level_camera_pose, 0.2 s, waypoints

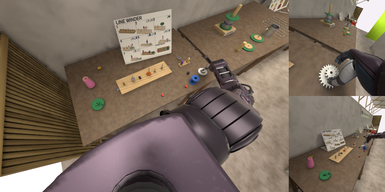R 468 617 506, -17 93 32, 88 0 47, 49, tips 12 9 105, 20 70 105, 5 72 105, -8 33 56, -18 33 50. Base. Head -30 66. Camera 669, 0 91 41, 100 0 0
R617654376483593532588500547049t500500500i500500500m500500500r500500500l500500500 B500500500 E500500

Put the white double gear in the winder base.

R617658377482593531587500550044t500499500i500499500m500498500r500501500l501499500
